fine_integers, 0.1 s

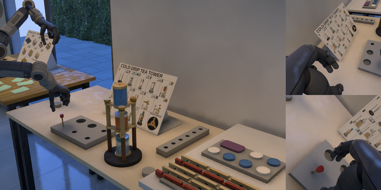R 356 -153 150, 0 0 -100, 91 40 0, 66, tips 15 7 124, 24 88 125, 7 88 125, -10 40 66, -21 39 60. L 463 159 396, -24 -35 -91, -82 58 0, 32, tips 15 -24 124, 24 -70 125, 6 -70 125, -10 -40 66, -21 -39 60. Base. Camera -240 -1643 772, 56 76 -35, 80 -60 -2
35579,-15301,14953,17124,26306,-40,6618,1513,654,12442,2383,8775,12500,662,8770,12491,-986,3997,6599,-2146,3861,5973,46283,15917,39597,12593,-24318,2834,3164,1475,-2351,12425,2362,-7020,12546,607,-7010,12474,-983,-4008,6590,-2115,-3881,5969,0,0,0

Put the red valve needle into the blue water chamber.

35438,-14742,14131,17117,26300,-24,6631,1516,609,12441,2395,8819,12545,658,8840,12488,-991,3992,6590,-2103,3911,5937,46307,15894,39591,12598,-24313,2811,3192,1478,-2356,12426,2369,-7100,12543,607,-6952,12472,-991,-4034,6539,-2089,-3876,5972,-5,9,2
